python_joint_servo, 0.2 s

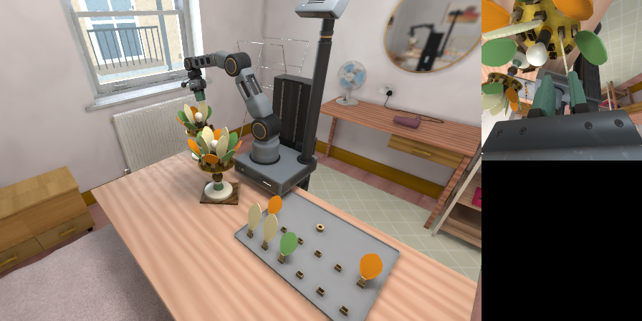R joints 86 28 75 4 96 -25, 105 -454 1144, 4 31 -95, -87 -45 -19, 22. Torso joints 533. Base. Camera 859 657 1573, -58 -61 -54, -72 70 -1
arm.servo_j([1.500, 0.482, 1.302, 0.066, 1.671, -0.437])
arm.gripper.move(0.022)
torso.move(0.533)
base.move(0.000, 0.000, 0.000)

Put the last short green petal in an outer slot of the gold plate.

arm.servo_j([1.489, 0.459, 1.280, 0.076, 1.709, -0.453])
